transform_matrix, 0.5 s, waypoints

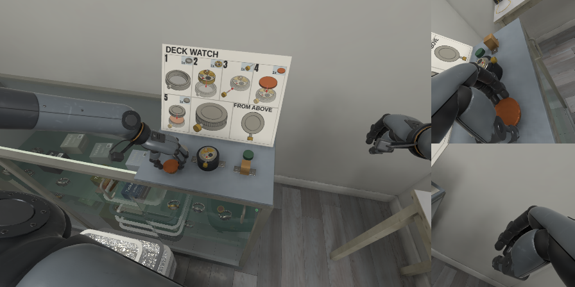R 587 -213 181, 22 1 -98, 97 8 22, 8, tips 17 34 123, 25 59 124, 6 59 125, -14 59 121. L 425 306 28, 0 -2 -100, -48 88 -1, 45, tips 17 -14 124, 26 -75 125, 6 -76 125, -13 -42 57. Base. Head 22 50. Camera 122 29 592, 60 24 -77, 37 -93 0
right matrix: -0.081 0.972 0.219 0.587 0.997 0.082 0.007 -0.213 -0.011 0.219 -0.976 0.181; gripper: 0.008; thumb: 0.017 0.034 0.123; index: 0.025 0.059 0.124; middle: 0.006 0.059 0.125; ring: -0.014 0.059 0.121
left matrix: -0.877 -0.480 -0.001 0.425 -0.480 0.877 -0.017 0.306 0.009 -0.014 -1.000 0.028; gripper: 0.045; thumb: 0.017 -0.014 0.124; index: 0.026 -0.075 0.125; middle: 0.006 -0.076 0.125; ring: -0.013 -0.042 0.057
base: 0.000 0.000 0.000
head: 0.384 0.871

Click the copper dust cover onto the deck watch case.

right matrix: -0.081 0.972 0.219 0.586 0.997 0.082 0.008 -0.213 -0.010 0.219 -0.976 0.182; gripper: 0.009; index: 0.024 0.059 0.125
left matrix: -0.775 -0.632 0.002 0.439 -0.632 0.775 -0.016 0.295 0.009 -0.014 -1.000 0.101; gripper: 0.031; thumb: 0.017 -0.023 0.123; index: 0.026 -0.071 0.124; middle: 0.006 -0.073 0.124; ring: -0.013 -0.041 0.057
